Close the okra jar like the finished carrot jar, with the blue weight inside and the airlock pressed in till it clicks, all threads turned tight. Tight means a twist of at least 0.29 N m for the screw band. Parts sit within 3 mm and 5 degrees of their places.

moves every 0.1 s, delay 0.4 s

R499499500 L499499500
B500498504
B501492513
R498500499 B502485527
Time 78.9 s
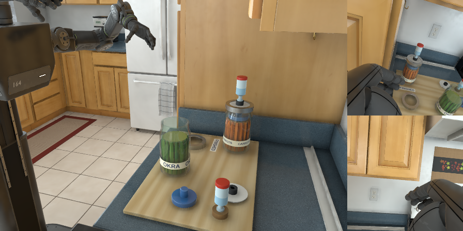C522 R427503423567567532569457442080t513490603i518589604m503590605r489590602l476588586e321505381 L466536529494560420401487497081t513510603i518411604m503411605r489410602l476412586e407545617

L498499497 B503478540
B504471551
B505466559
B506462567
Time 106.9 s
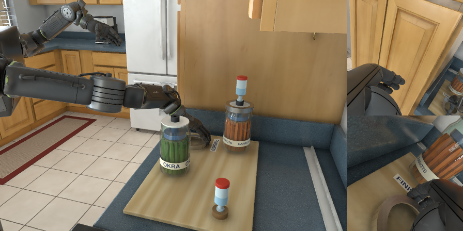C522 R518621487506600502598495482080t513487602i518592603m503592604r489591601l476589585e454556427 L433536546542560432421487440081t513510603i518411604m503411605r489410602l476412586e334545583

Ri500495501
Rt500507502i500494502m500496501r500498501l500499501
Rr501497501
hold
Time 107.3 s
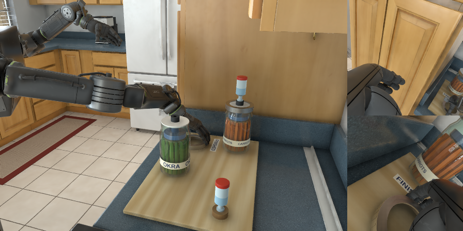C522 R518620487506600502598495482080t513487602i518591604m503591604r489589602l476586587e454556427 L433536546542560432421487440081t513510603i518411604m503411605r489410602l476412586e334545583

Rm500497501r500499500
hold
R499499498
R499494498
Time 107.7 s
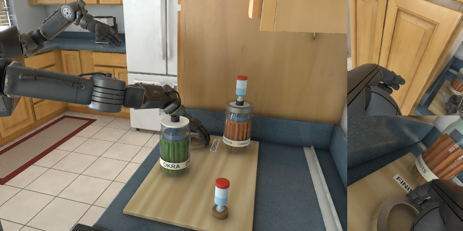C522 R518620487506600502598495482080t513488602i518589604m503590604r490588602l476585588e454556427 L433536546542560432421487440081t513510603i518411604m503411605r489410602l476412586e334545583

R500487498i499496501r501498501
R500479499
R499473499e505484497
R498471499
R499473498
R499482498
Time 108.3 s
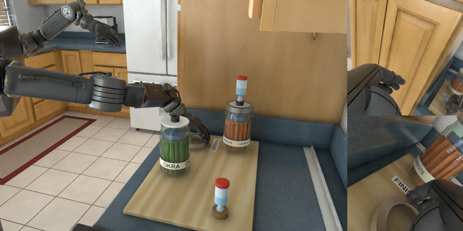C522 R518618487506600502598495482080t513489603i518590604m503591605r489589602l476585588e454555427 L433536546542560432421487440081t513510603i518411604m503411605r489410602l476412586e334545583

R499490499
R499496499
Rt498506501i500495502r500498500
hold
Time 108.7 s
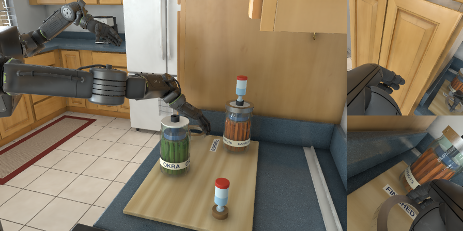C522 R518609487506600502598494482080t513489603i517590604m503591605r490589602l476585588e456550425 L433536546542560432421487440081t513510603i518411604m503411605r489410602l476412586e334545583

hold
R498494497500496500500
R496488495500491500500t499504501m501496501r501496501
R495481492500485500500
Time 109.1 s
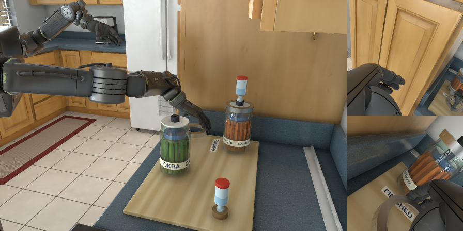C522 R518608487506600502598495482080t513490603i518590604m503591605r489589602l476585588e456548424 L433536546542560432421487440081t513510603i518411604m503411605r489410602l476412586e334545583

R493477490500481501500
R492474488500478501500
R492472488500476500500e504483465
R491473488500476500500e502483466
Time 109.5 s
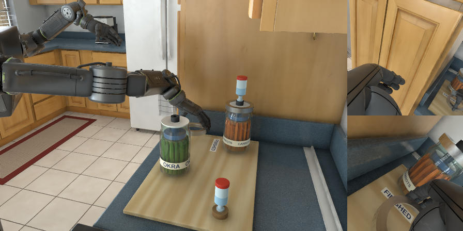C522 R517606486506600502599495488080t513489603i518590604m503591605r489589602l476585588e456548422 L433536546542560432421487440081t513510603i518411604m503411605r489410602l476412586e334545583

R491473487500476500500
R491473487501476500500
R491473486501476500500
R491474485500476501500
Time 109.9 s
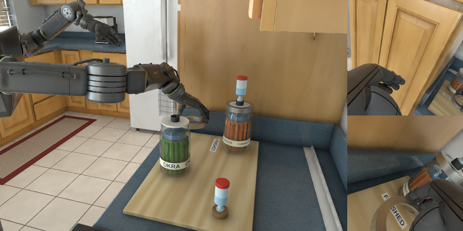C522 R515597483505600503599495513080t513488602i518589604m504591605r490588602l476585588e458543411 L433536546542560432421487440081t513510603i518411604m503411605r489410602l476412586e334545583

R491474485500477501500
R491474484500477500500
R491475484500476500500
R491475483500476500500t499507501i499496501m500498500r500498501
